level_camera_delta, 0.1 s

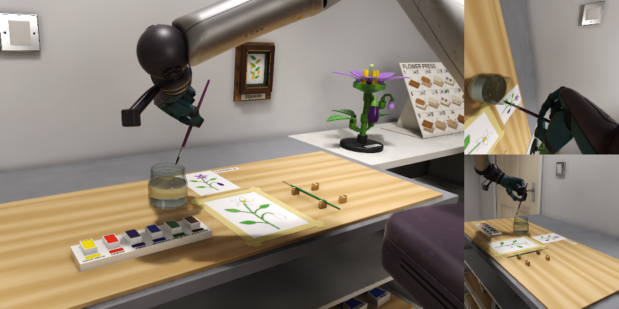R -68 179 807, 54 67 51, -66 -3 75, 0, tips 17 37 106, 19 53 109, 7 44 65, -10 42 58, -21 40 53. Base. Camera 359, 1 28 96, 100 -4 0

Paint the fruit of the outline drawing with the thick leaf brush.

R513519457491505512501t500503499i501496498m500500501r500500500l501500500 B500500500
